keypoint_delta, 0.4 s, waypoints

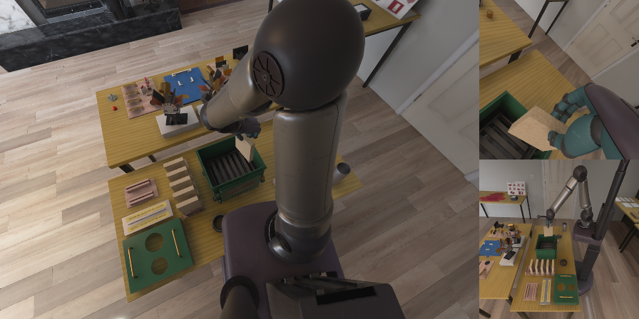R 20 613 422, 0 100 0, 81 0 58, 14, tips 15 33 124, 24 62 125, 7 62 125, -10 42 56, -22 41 51. Base. Camera 981, 0 88 47, 100 0 0

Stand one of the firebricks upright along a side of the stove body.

R532588494510501512491501489t502520493i498492497m499491496r500500500l500500500 B500500500
